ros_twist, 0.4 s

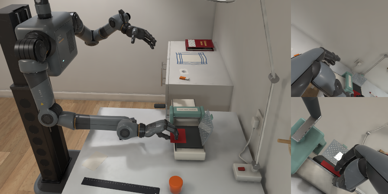R 660 -250 816, 73 9 -67, 67 7 74, 14, tips 17 29 124, 25 59 125, 6 59 125, -14 60 121. L 494 123 1123, 34 -88 -34, -89 -41 18, 96, tips 17 13 122, 29 -106 124, 6 -107 125, -18 -107 121. Camera 642 -1145 1574, -10 84 -53, 99 10 -2

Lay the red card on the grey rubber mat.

right_twist: {linear: {x: 0.000, y: 0.000, z: 0.000}, angular: {x: 0.00, y: 0.00, z: 0.00}}
right_gripper: {position: 0.000}
right_thumb: {thumb_x: 0.000, thumb_y: 0.008, thumb_z: -0.002}
right_index: {index_x: 0.001, index_y: -0.006, index_z: -0.002}
right_middle: {middle_x: 0.000, middle_y: -0.004, middle_z: -0.002}
right_ring: {ring_x: 0.004, ring_y: -0.022, ring_z: 0.000}
left_twist: {linear: {x: 0.000, y: 0.000, z: 0.000}, angular: {x: 0.00, y: 0.00, z: 0.00}}
left_gripper: {position: 0.096}
left_thumb: {thumb_x: 0.000, thumb_y: 0.000, thumb_z: 0.000}
left_index: {index_x: 0.000, index_y: 0.000, index_z: 0.000}
left_middle: {middle_x: 0.000, middle_y: 0.000, middle_z: 0.000}
left_ring: {ring_x: 0.000, ring_y: 0.000, ring_z: 0.000}
